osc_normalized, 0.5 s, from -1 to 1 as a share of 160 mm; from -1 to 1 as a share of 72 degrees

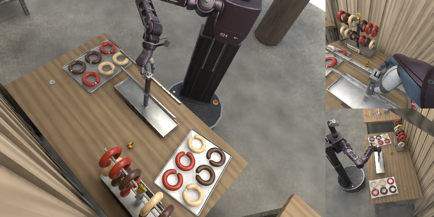R 427 -343 301, 20 33 -92, 87 -49 1, 28, tips 13 12 104, 13 67 106, 5 37 62, -8 34 55, -18 33 50. Base. Camera 1097 -230 1158, -51 -1 -86, -22 97 12

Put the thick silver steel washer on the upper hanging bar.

[-0.140, -0.230, 0.208, -0.003, 0.006, -0.006, 0.33, 0.000, 0.000, 0.000, 0.000, 0.000, 0.000, 0.000, 0.000, 0.000, 0.000, 0.000, 0.000, 0.000, 0.000, 0.000, 0.000, 0.000, 0.000]
